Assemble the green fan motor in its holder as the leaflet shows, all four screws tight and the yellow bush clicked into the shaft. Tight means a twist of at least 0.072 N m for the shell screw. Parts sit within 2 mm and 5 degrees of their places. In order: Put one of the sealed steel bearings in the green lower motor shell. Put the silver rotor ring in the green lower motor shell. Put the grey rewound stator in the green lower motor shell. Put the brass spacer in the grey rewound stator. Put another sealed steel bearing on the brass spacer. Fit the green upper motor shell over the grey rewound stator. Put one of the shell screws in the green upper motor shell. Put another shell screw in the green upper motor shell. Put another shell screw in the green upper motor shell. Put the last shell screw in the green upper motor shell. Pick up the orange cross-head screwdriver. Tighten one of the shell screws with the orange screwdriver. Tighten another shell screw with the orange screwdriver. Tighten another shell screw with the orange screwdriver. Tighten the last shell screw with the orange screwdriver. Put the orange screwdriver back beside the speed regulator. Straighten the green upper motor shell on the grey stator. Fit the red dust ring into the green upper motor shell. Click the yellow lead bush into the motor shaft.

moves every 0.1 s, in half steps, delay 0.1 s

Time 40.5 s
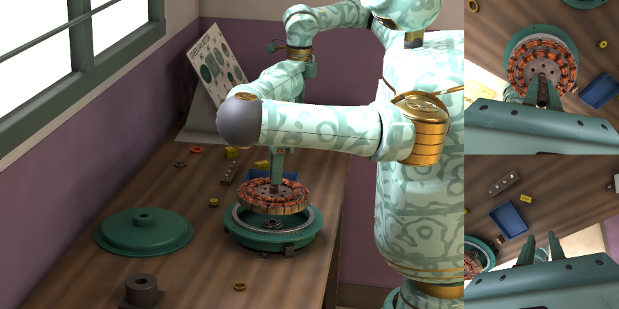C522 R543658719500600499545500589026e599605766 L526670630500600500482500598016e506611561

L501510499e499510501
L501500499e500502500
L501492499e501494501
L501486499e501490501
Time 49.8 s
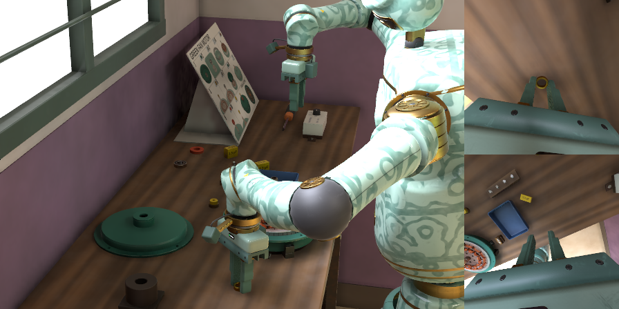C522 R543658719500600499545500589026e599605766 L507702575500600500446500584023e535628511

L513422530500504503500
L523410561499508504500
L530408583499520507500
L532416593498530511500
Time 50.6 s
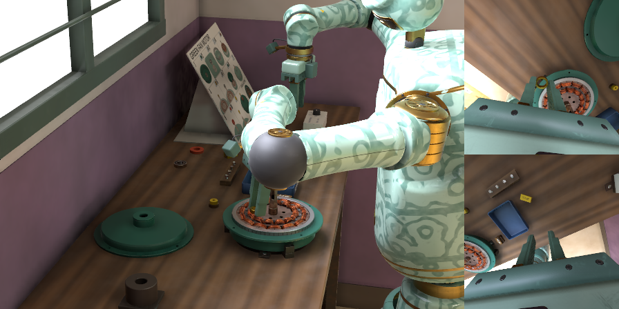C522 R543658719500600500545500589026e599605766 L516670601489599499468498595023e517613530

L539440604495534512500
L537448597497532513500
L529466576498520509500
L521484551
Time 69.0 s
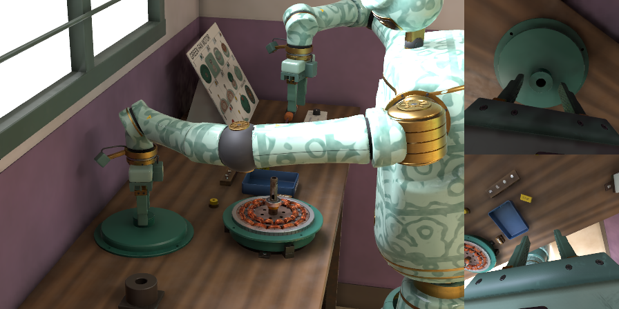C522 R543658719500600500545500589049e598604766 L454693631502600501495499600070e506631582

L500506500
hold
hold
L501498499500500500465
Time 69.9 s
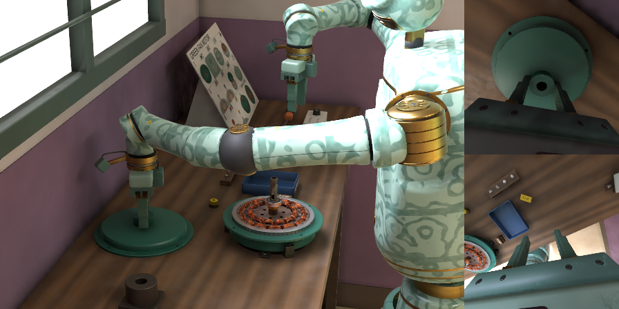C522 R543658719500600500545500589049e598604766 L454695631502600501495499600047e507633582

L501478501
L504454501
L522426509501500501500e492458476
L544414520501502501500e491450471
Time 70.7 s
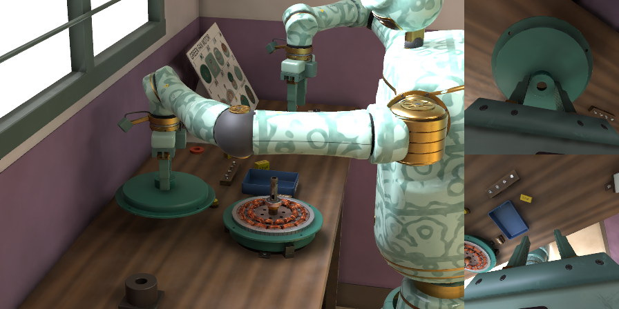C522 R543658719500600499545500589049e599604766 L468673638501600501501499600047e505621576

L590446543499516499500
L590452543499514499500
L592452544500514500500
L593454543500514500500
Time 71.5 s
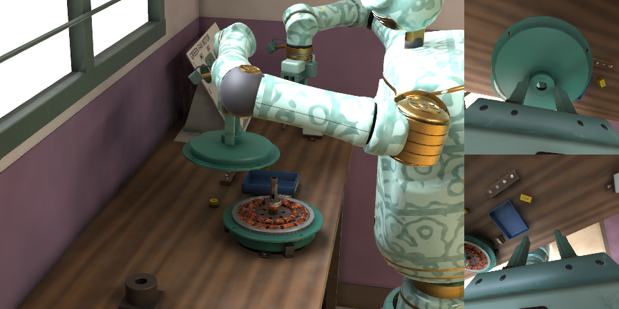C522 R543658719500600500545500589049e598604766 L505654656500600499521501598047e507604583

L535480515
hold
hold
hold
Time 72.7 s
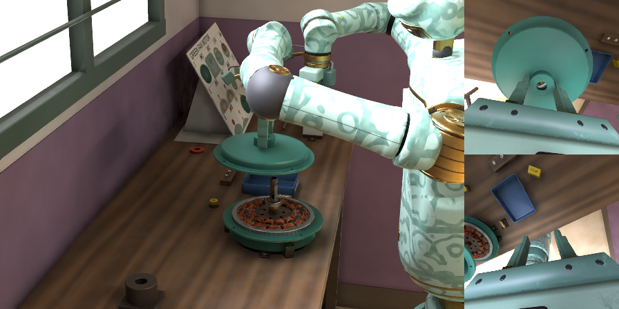C522 R554658699500600500545500589049e608604748 L522651638501600500524500597047e518600569

B482522500
B491511500
hold
hold
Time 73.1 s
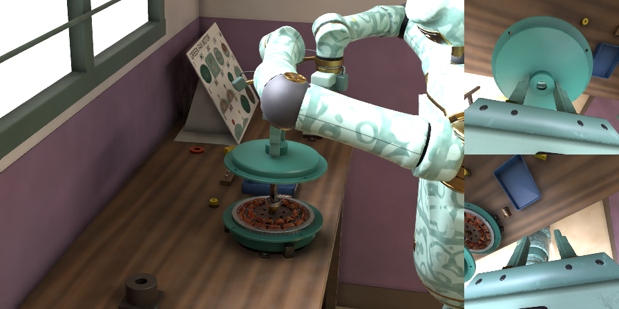C522 R558657690500600500545500589049e613604738 L526651629501600500524500597047e524600558

hold
hold
hold
hold
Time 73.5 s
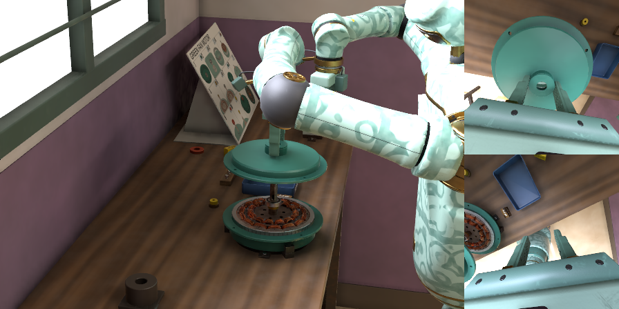C522 R558658690500600500545500589049e613604738 L526651629501600499524500597047e524600558

hold
hold
L501516499
L503538500
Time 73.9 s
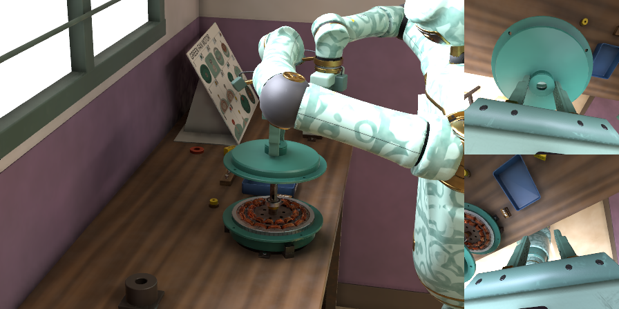C522 R558658690500600500545500589049e613604738 L526652630501600500524500597047e524600558

L501558499
L501568499
L501562499
L503544500
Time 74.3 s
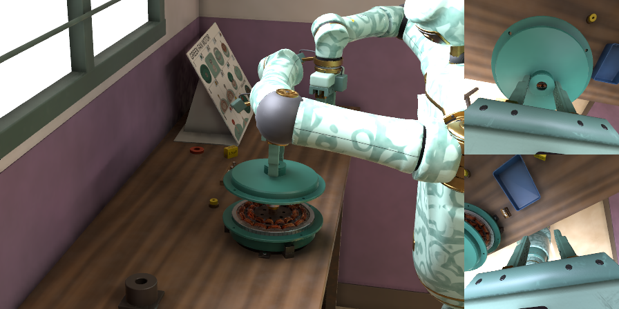C522 R558658690500600500545500589049e613604738 L526665630501600499524500597047e523608558

L503522500
L503506500
hold
hold
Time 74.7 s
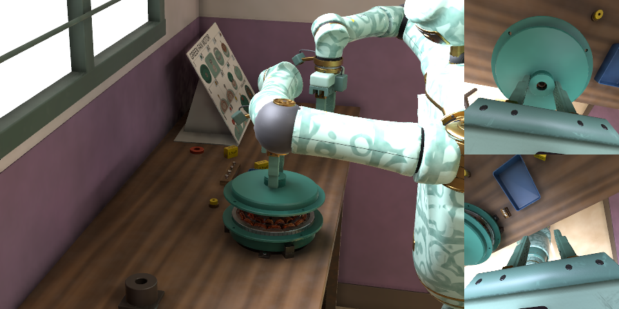C522 R558658690500600500545500589049e613604738 L526670630501600499524500597047e522612558

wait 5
L499504499500502500500
L496510499
hold
L500500500
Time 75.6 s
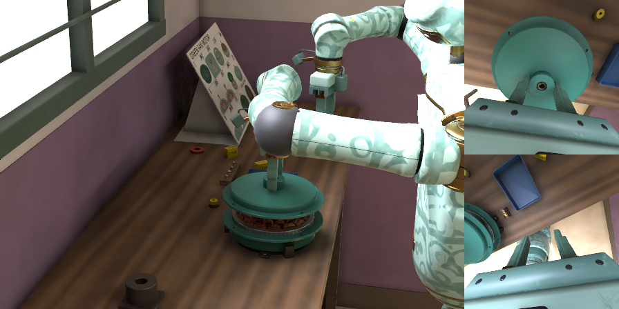C522 R558658690500600500545500589049e613604738 L526672630501600499525500597047e522613558

hold
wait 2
L501516499e499522499
L501536499e499536499
L501544499
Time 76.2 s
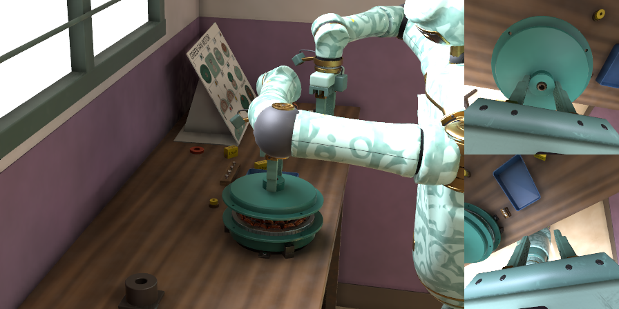C522 R558658690500600500545500589049e613604738 L526673630501600499525500597047e522615558

L500536500
L503528500
L501522499
L500512497
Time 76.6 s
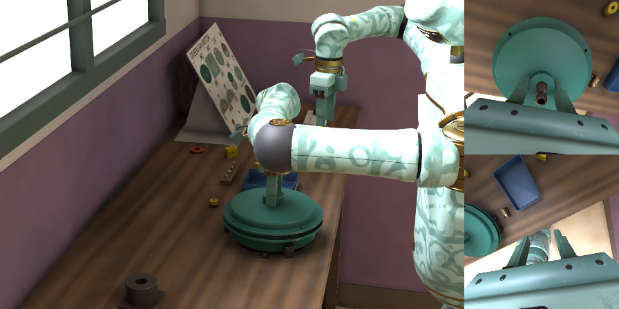C522 R558658691500600500545500589049e613604738 L526681630501600500524500597047e522622558

L500502497
L501500499499500501500
hold
hold
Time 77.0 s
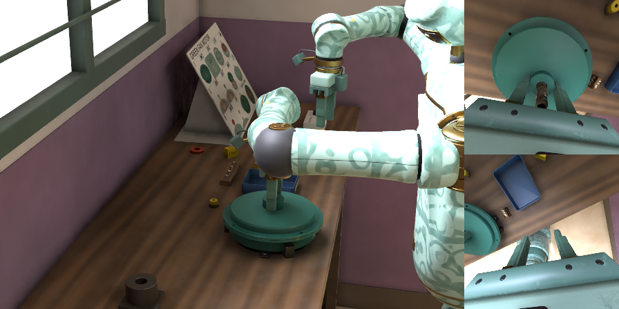C522 R558658691500600500545500589049e613604738 L526683630501600500525499597047e522623558

R471512506500508500496 L500502500499500501519
R439526515500516500490 L500498500
R409540521500524500500 L499474499
R392546525501528501494 L500446497
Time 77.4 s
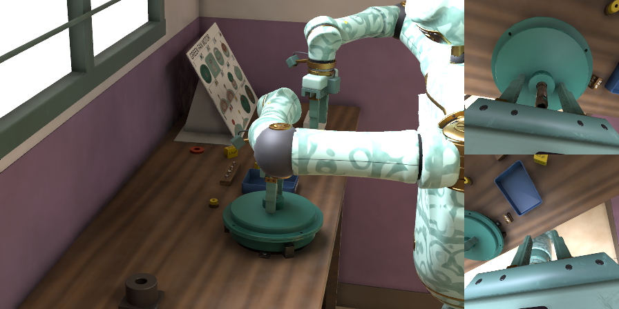C522 R552660692501600500550500587039e609604737 L526683630500600500524500597066e522623558

R385550524501530501500 L501424499
R384550525500530503493 L503418500
R383552527500532503500 L501430501
R383554527500534503494 L501454490499500499500
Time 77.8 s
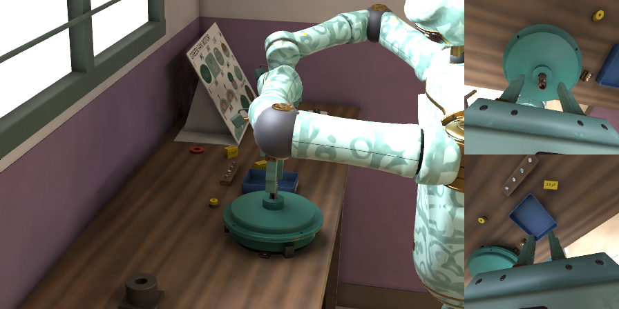C522 R529671696501600500567499574026e591605731 L525669629500600500525500597066e522613558

R387556525500534503500 L499470435e492484437
R395556522502532504500 L498480375e489490377
R423546514502520504500 L497484356e497494358
R451534510 L499488363
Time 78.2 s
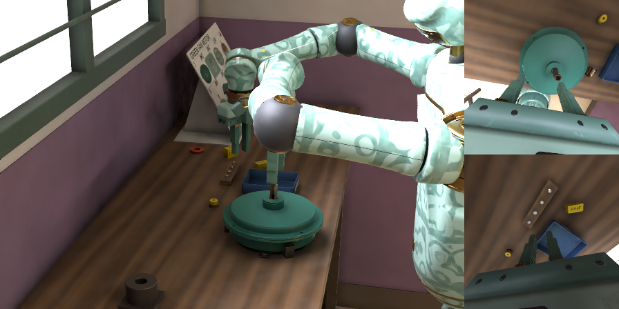C522 R505683701501600499583499556020e573612720 L525662617500600500525500597066e521608545

R478520507 L501490372499500499500
R492510503 L500494371
L500494371
L500494371e554514379
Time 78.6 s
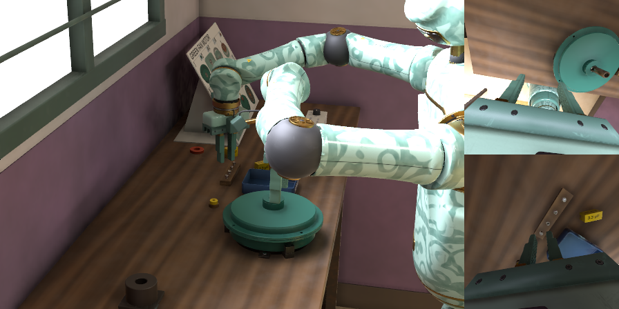C522 R498688703500600500584500554020e568616716 L525660589499600501525499597066e526607517

L500492371e565522381
L498494373e577516389
R500498500 L498494370e590516393
L500494374
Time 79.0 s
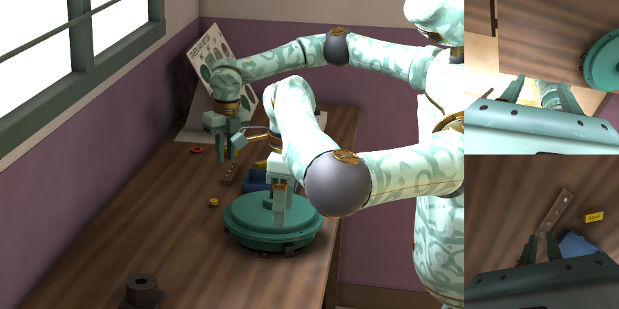C522 R498688703500600500584500554020e568616716 L525658563499600501525499597066e540611492

L499494390
L499496414
L501498450
L500500482
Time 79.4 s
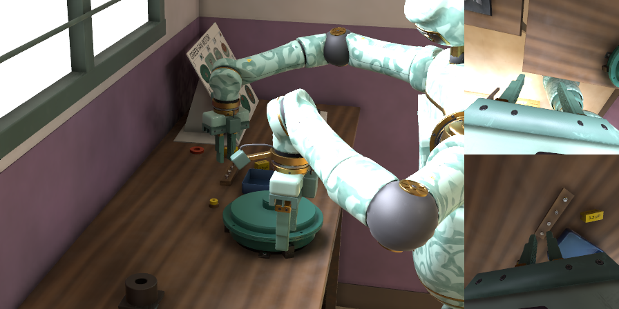C522 R498688703500600500584500554020e568616716 L526657540499600501525499597066e559614476

hold
hold
hold
hold
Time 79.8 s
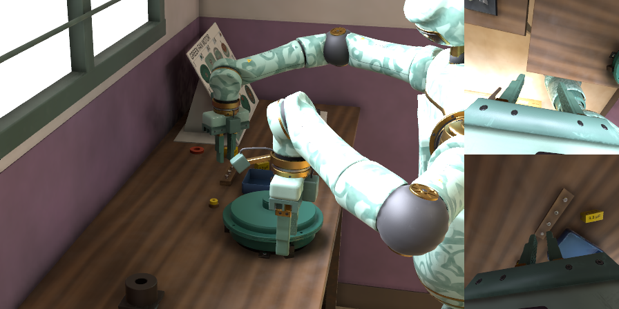C522 R498688703500600500584500554020e568616716 L526657538499600500525500597066e560615475

hold
R503498500
hold
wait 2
R508512485
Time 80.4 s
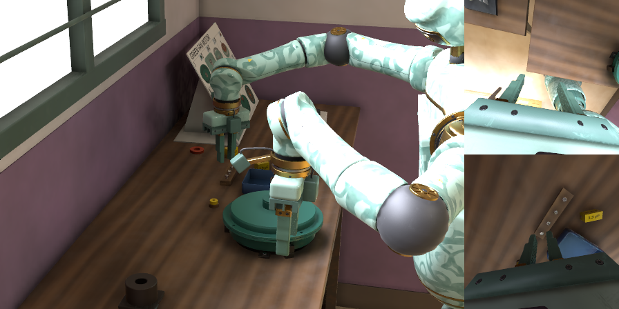C522 R498688703500600500584500554020e568616716 L526657538499600500525500597066e560615475

R513524474
R511534478
R504538490
R501536499
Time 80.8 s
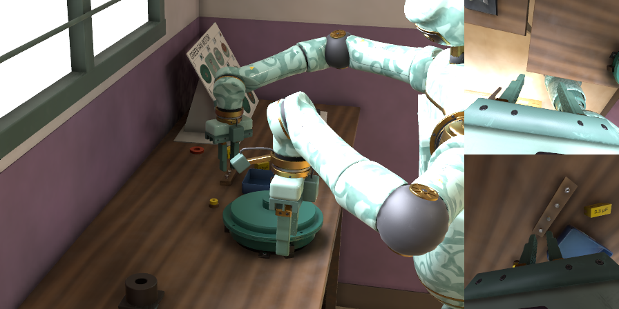C522 R500694699500600500584500554020e568618716 L526657538499600500525500597066e560615475

R500526500
R503516500
R500506500
hold
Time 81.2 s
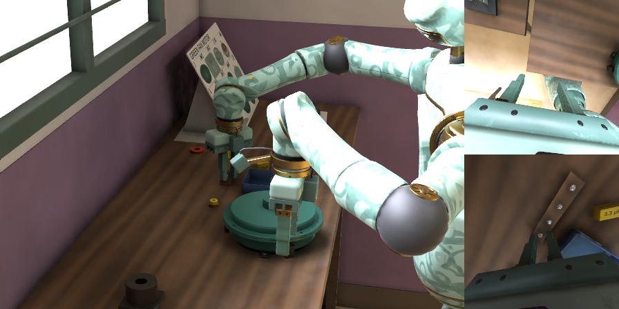C522 R500699699500600500584500554020e567621716 L526657538499600500525500597066e560615475

hold
R503498500500500500480
hold
hold
hold
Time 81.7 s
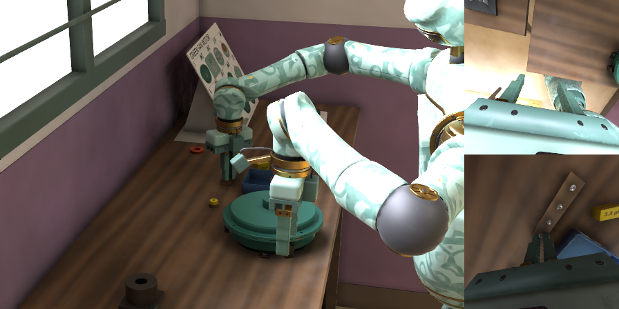C522 R500699699500600500584500554008e567621716 L526657538499600500525500597066e560615475

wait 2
R500472500
R502442494
R515416465
R529410432
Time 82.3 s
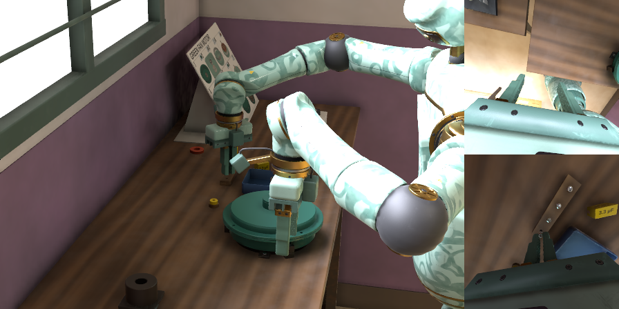C522 R500693698500600500584500554008e568618717 L525657538500600500525500597066e560615475

R537420407
R543434394
R547450387
R548460380
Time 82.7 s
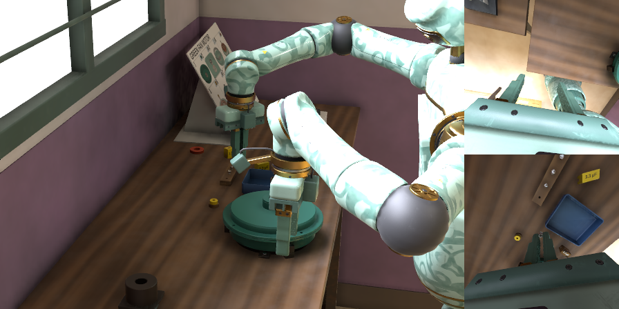C522 R508677681499600500584501554008e570608717 L526657538500600500525500597066e560615475

R549464375e474472466
R551466377
R551466377
R550466378
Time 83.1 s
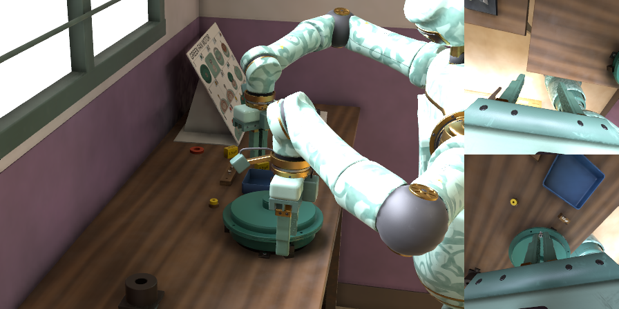C522 R518669657499600501584500554008e565603711 L525657538500600500525500597066e560615476

R551468377
R551474377
R551490377
R548512382
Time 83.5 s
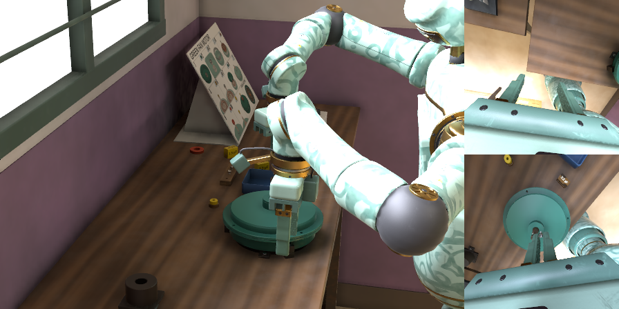C522 R529662631500600501584500554008e557599697 L526657538499600500525500597066e560615476

R541548400
R532576422
R518580452
R509566478
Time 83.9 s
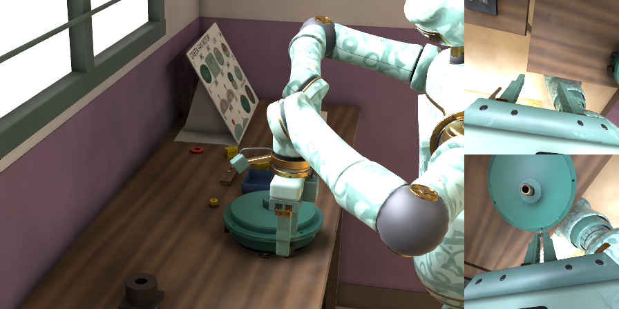C522 R538671611500600501584500554008e550604681 L526657537499600500525500597066e560615476

R502540494
R501516499
hold
hold
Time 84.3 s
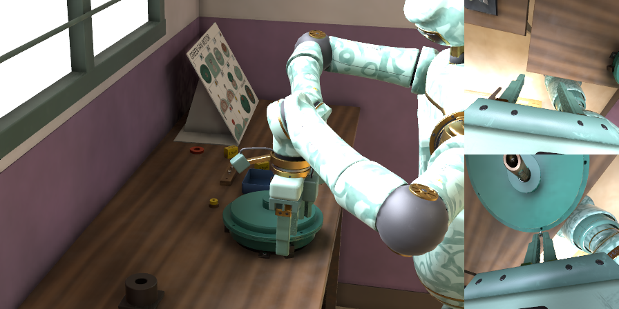C522 R539680608500600500584500554008e548610678 L525657538499600500525500597066e560615475

hold
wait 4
R503518497
R505536494
R504534496
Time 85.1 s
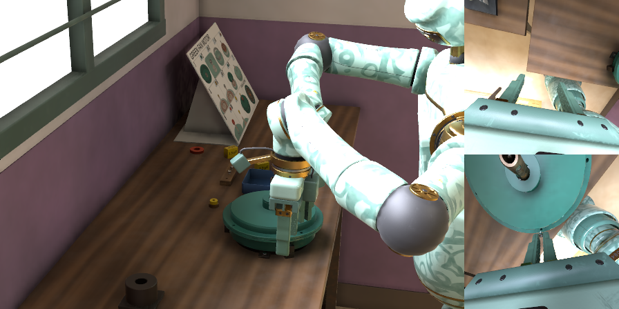C522 R539683607500600500584500554008e548611678 L526657538499600500525500597066e560615475

R501522499
R501516499
R501514499
R500510500
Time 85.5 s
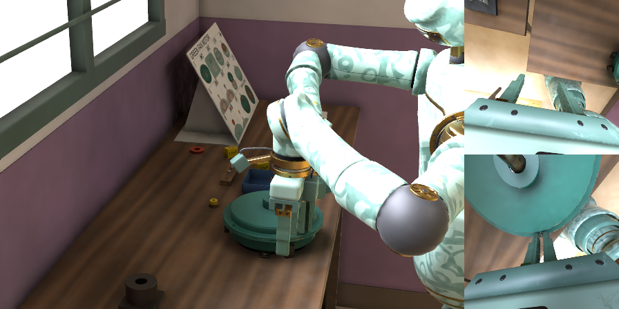C522 R540688607500600500584500554008e547614677 L526657538499600500525500597066e560615475

hold
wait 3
R501500501
R501502501500500500512
hold
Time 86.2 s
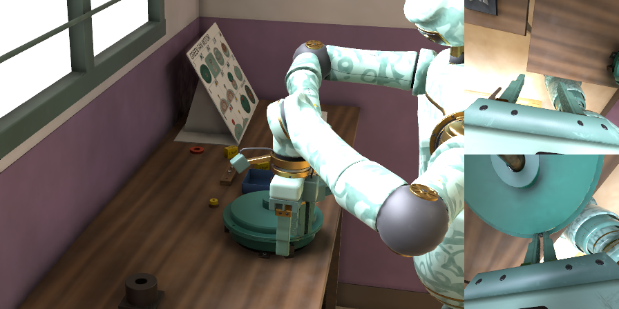C522 R540689607500600500584500554008e547615677 L526657538499600500525500597066e560615475

hold
hold
R501494499
R501470499
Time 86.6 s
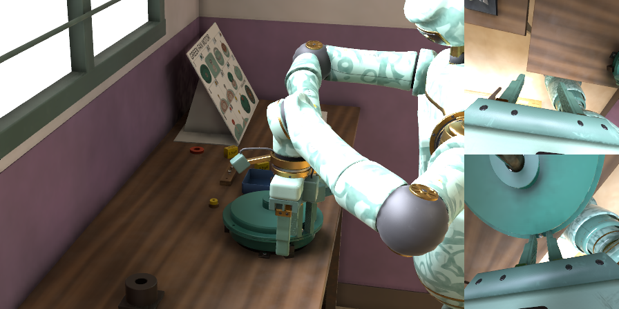C522 R540689607500600500584500554020e547615677 L526657538499600500525500597066e560615475

R501440501
R497410516
R491394535500502500500
R482406562500518500500
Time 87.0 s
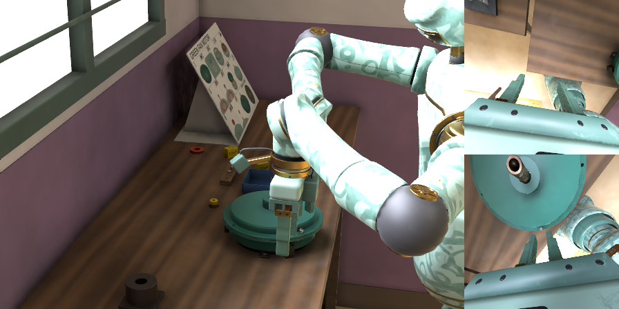C522 R539675609499600500584501554020e548608679 L526657538499600500525500597066e560615475

R474430587500538500500
R466462604501552499500e538492584
R463488617501560499500e542508588
R460512620501560499500
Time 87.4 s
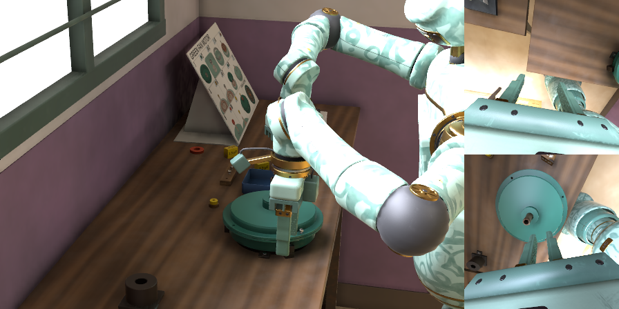C522 R532663627500600500596500528020e555600694 L526657538499600500525500597066e560615475

R460524623500556500500
R462530621500554500500
R463530620500552500500
R460530620503552500500
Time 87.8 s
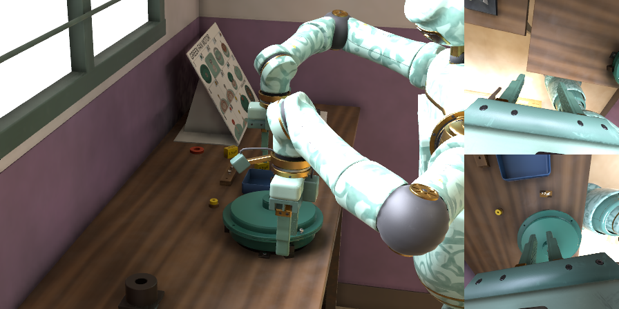C522 R524667652500600499599500487020e564604710 L526657538499600500525500597066e560615475

R462530621503552500500
R462530618500552500500
R463530620501554501500
R463534620501558501500
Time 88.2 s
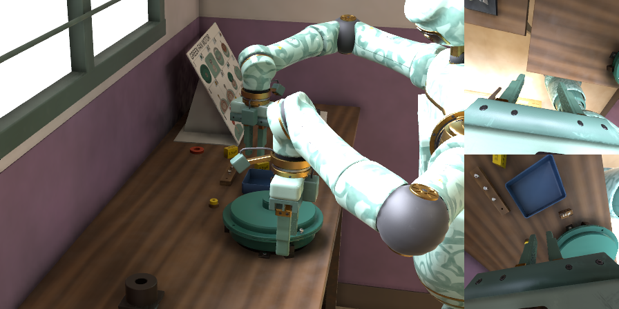C522 R515674677500600499587499451020e572609719 L526657538499600500525500597066e560615475

R463534617501560501500
R465538608500554500500
R469542598501544501500
R477542568501524501500
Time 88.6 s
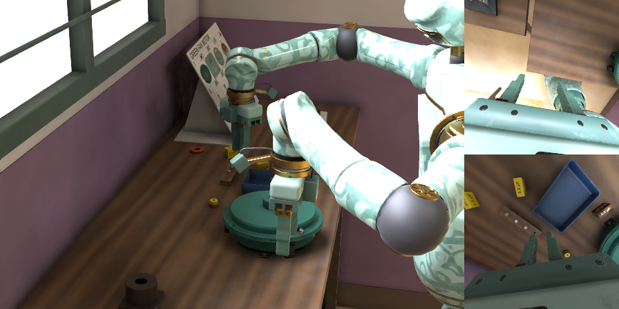C522 R507682701501600499560499420020e575614722 L526657538499600500525500597066e560615475

R485538541
R493524517501502501500
R498510506
hold
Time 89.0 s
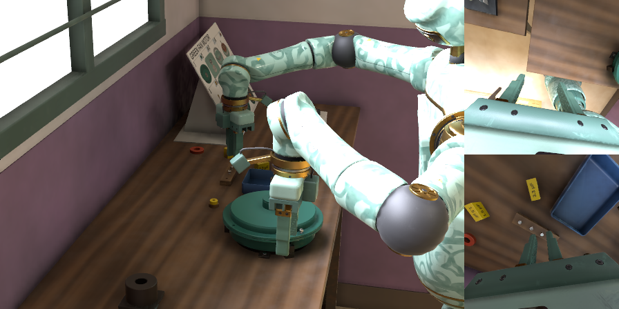C522 R504688709500600500554499416020e574619722 L525657538499600500525500597066e560615475

hold
hold
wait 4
R485510492
R474522485
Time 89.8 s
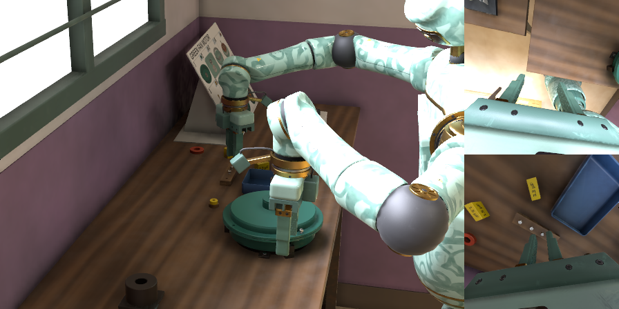C522 R503688709500600500554500416020e574619722 L526657538499600500525500597066e560615475

R478534486
R490538494
R499536499
R501526501
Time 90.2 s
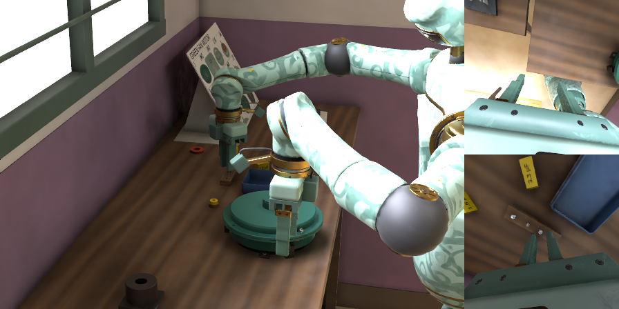C522 R500696706500600500554500416020e569623717 L525657538499600500525500597066e560615475

R500516500
hold
hold
R501498501500500500480
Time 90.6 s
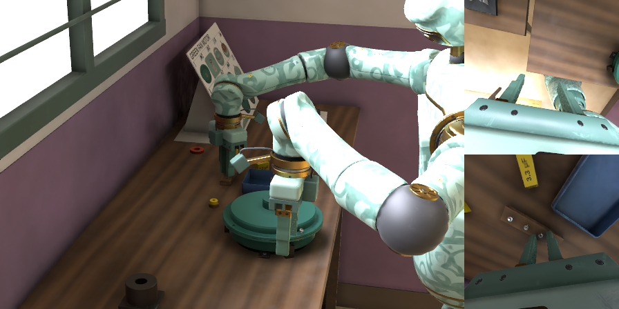C522 R499699706500600500554500416020e569625717 L525657538499600500525500597066e560615475

hold
hold
hold
R501500499
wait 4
R501474501
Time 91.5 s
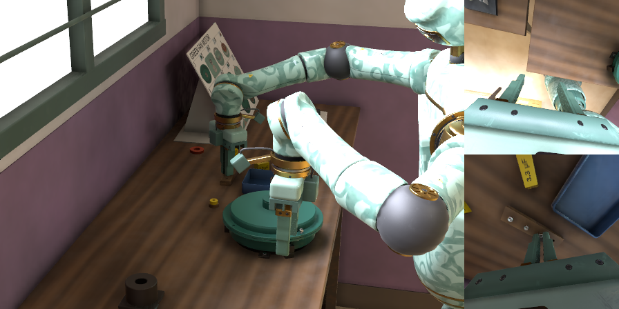C522 R500699706500600500554500416008e569625717 L526657538499600500525500597066e560615475

R502446494
R502426464
R503426428
R501438399
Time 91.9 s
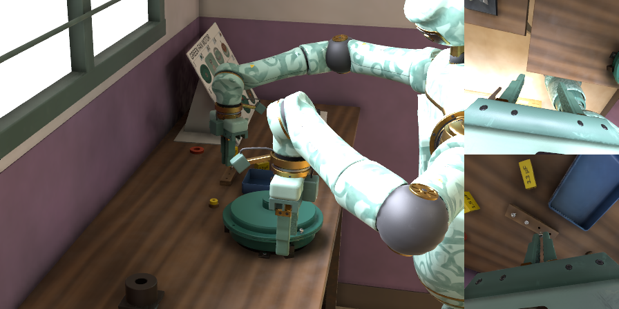C522 R500690704500600500554500416008e570620718 L526657538499600500525500597066e560615475

R503456385
R504472378
R503480374
R503486374
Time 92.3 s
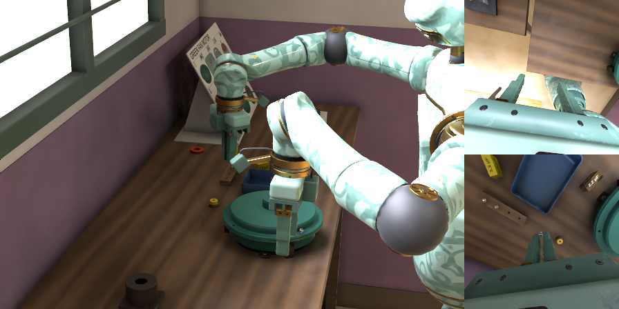C522 R501680681500600500554500416008e565615713 L526657538500600500525500597066e560615475

R504488375
R504490375
R504490375
R503492377
